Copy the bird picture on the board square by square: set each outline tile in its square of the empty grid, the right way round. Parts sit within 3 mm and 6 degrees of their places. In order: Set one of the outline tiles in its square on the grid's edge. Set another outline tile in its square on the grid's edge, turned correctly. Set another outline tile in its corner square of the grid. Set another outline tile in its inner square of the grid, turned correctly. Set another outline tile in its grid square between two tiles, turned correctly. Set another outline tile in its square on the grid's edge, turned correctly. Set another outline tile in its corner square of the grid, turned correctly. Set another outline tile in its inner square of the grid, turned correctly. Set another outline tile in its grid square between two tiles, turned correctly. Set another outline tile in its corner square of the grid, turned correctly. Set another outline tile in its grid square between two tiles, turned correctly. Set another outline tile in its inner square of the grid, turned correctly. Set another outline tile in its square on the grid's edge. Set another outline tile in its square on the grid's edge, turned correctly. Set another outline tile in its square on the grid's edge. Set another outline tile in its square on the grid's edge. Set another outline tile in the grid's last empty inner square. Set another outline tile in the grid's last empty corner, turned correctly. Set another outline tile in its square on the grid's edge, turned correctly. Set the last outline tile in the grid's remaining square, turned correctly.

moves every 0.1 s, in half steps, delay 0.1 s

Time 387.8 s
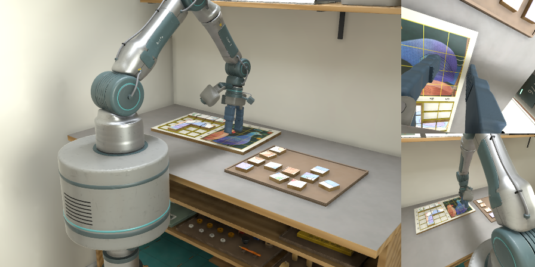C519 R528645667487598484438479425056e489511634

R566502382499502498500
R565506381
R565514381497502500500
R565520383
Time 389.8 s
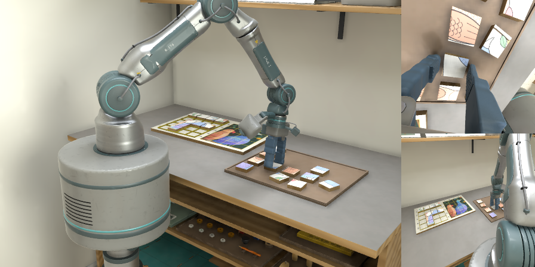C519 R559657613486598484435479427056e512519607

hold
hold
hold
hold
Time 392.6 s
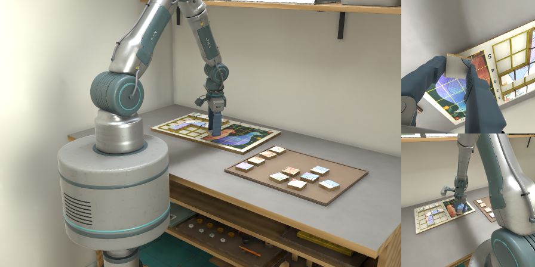C519 R510647687496598520483480596046e479504633

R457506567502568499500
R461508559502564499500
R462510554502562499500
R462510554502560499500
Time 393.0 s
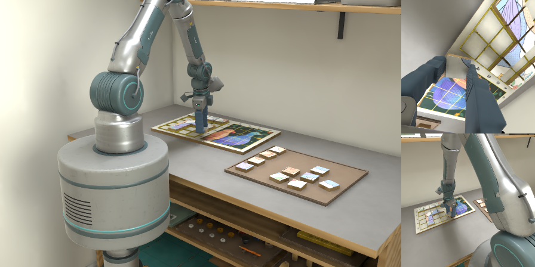C519 R501649701507598519530480593046e471506642

R467508543501550502500
R478506528501536502500
R489502512502522499500
R495500503
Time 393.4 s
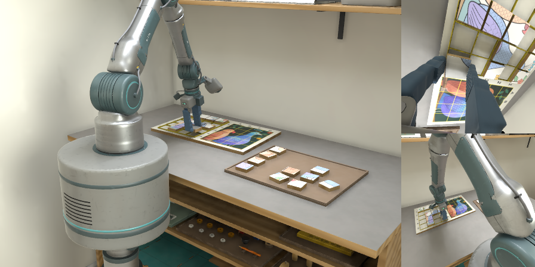C519 R495651710513598516558479579046e465509649

hold
hold
hold
R500504497503500500500
R500512497507500500500
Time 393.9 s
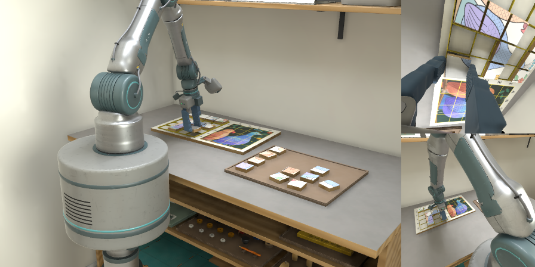C519 R494651710514598516560479577046e464510650

R502516496
R500514497
R500510497
R499506498500500500510
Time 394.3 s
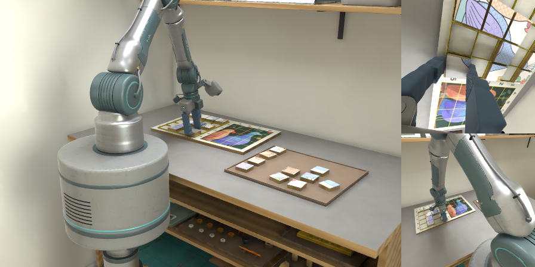C519 R495654710514597519560477577046e465511651

hold
hold
hold
R500496497
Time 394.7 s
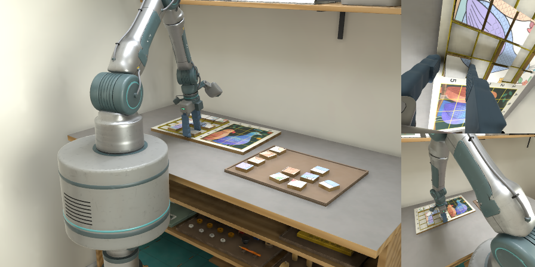C519 R495655710514597519560477577056e465512652

R500486497
R502472496
R510462486
R524458471
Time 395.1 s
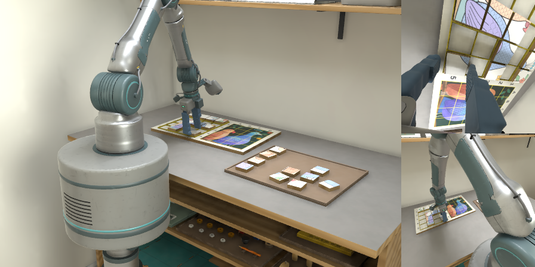C519 R495652709514597519560477577056e465510650

R544462444
R562470425
R576478407
R584486397497498500500
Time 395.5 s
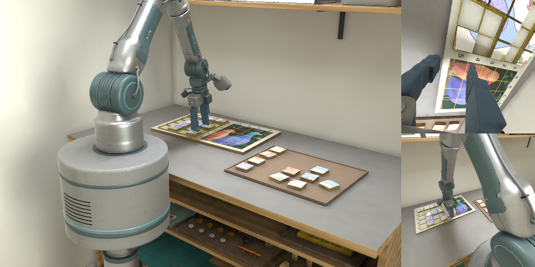C519 R506645697513597519560476577056e468504641

R586494393
R588496392
R587498387
R585498384497498500500
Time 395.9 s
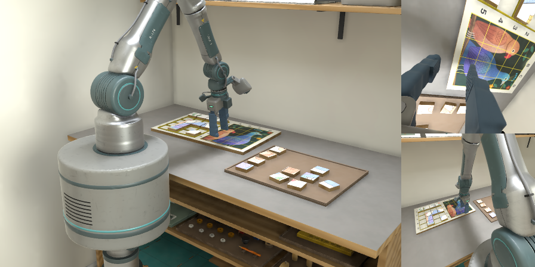C519 R524644675513597519559477577056e478501628

R583500382
R582500381
R581500379
R578498379
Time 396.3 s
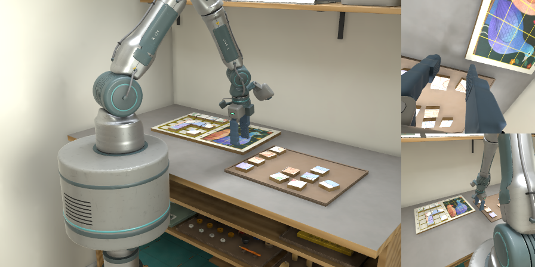C519 R543644650512597519558478578056e488501615

R574498379497498500500
R570500377
R570504377
R568510378496500498500
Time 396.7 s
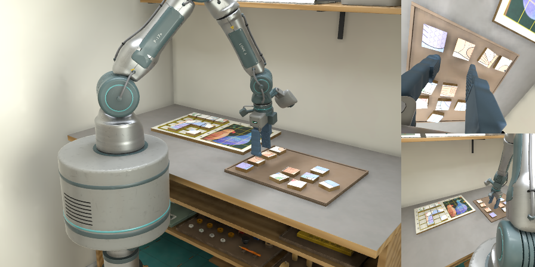C519 R559644624512598519558478579056e497503601

R565518381
R563522385497498500500
R559524392
R551524405497500500500
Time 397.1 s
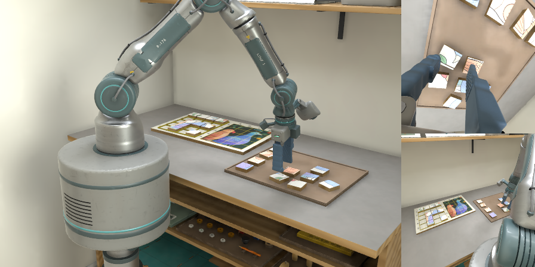C519 R574648599512598518557479579056e506509588

R535518431
R520512456
R509504479
R503500493
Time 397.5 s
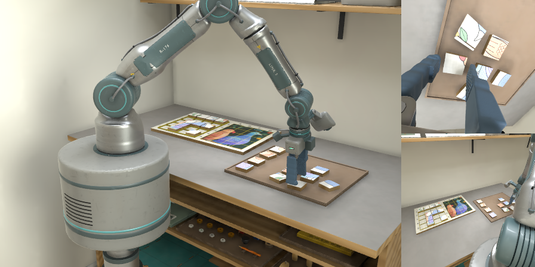C519 R581652586511598517557479580056e512516580

hold
hold
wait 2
R496496501
R494496502
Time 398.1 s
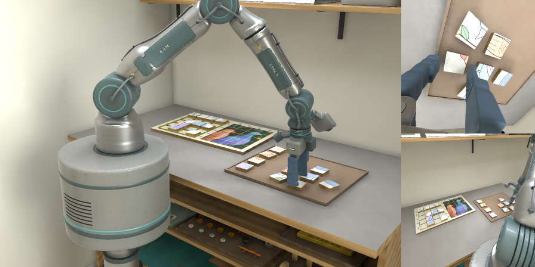C519 R581652586512598517557479580056e512516579

hold
hold
hold
R498508501
R498520501
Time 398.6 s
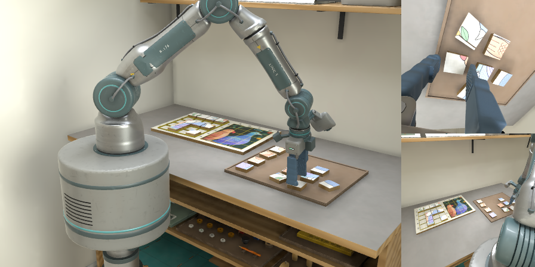C519 R581652586512598517557479580056e512516579

R498522501
R498516501500502500500
R496508498
R495504496500500500486
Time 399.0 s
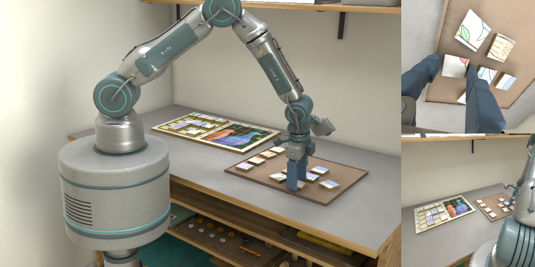C519 R581657587512598517557480579056e515519579

hold
R496500498
hold
hold
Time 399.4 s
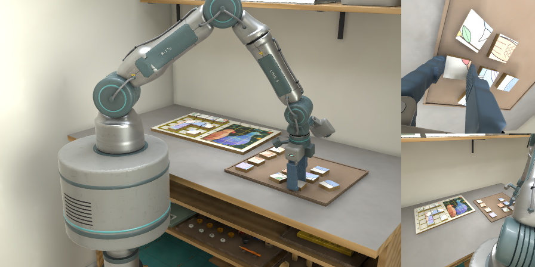C519 R581658586511598517558480579046e515519579

R497486500500500500494
R497472502
R489460515502496499500
R480458534500490500500
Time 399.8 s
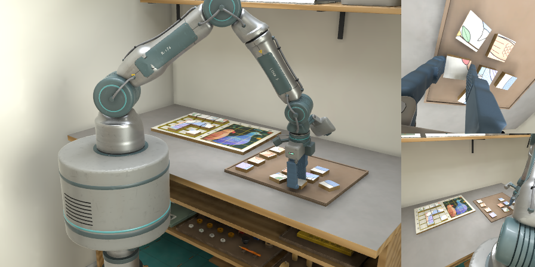C519 R581655586511598517558480579046e514518579

R465462564500484500500
R453468589500478500500
R442478609500472500500
R438486620501470502500
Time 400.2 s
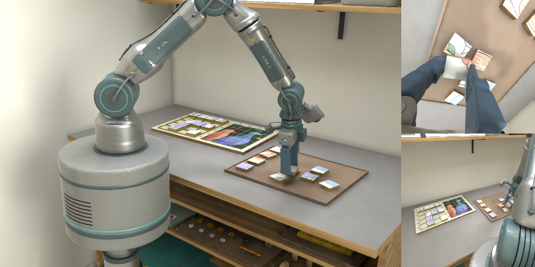C519 R574648599510598518548480585046e507511586

R434494622501470502500
R434496622503470500500
R433498623503468500500
R434496622503468500500
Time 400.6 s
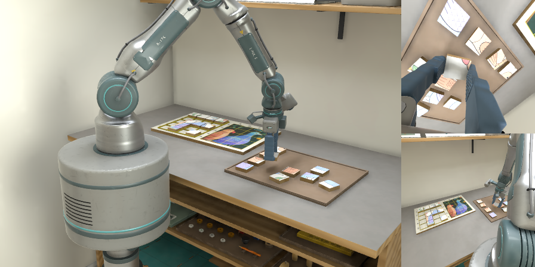C519 R560646625506598519528480594046e502507600

R434496622503470500500
R433496620503470500500
R433498620501468502500
R434498622501468502500
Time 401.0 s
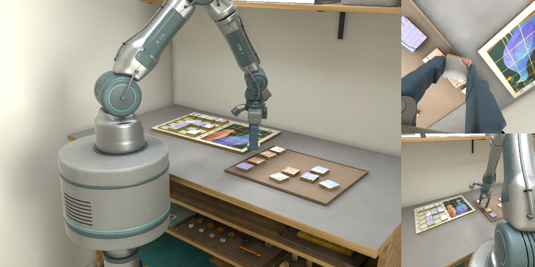C519 R546646651501598520506480598046e496506613

R434498622503468500500
R433498620503468500500
R435496619503470500500
R435498619501470502500
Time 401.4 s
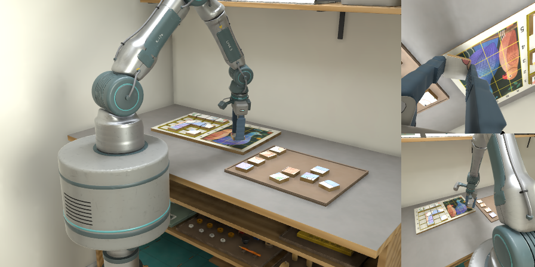C519 R532646676496598520483480596046e490508627

R435498619501468502500
R435498619503468500500
R435498619503470500500
R435498619503470500500
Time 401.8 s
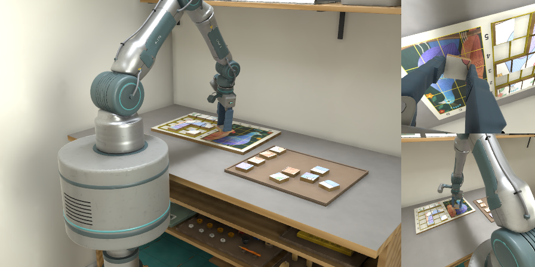C519 R519646702492598518461480590046e483512641

R437500618503468500500
R437504618501468502500
R435508617501470502500
R437510615503470500500
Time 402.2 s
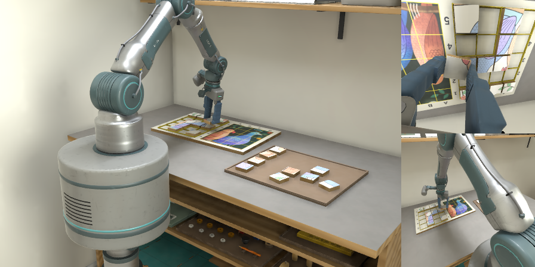C519 R505647727487598515441480578046e477521655

R443512606503472500500
R451512593503474500500
R462510568503482500500
R477504543503488500500
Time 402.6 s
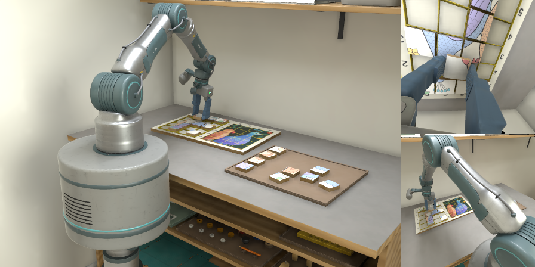C519 R492650750484598512426480564046e471535668

R491500519
hold
R500498497501500502500
R500496497
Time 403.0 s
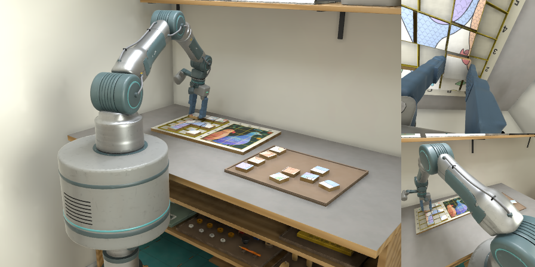C519 R489651756483598512423479560046e469540671

hold
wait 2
R502498496
R504496495
hold
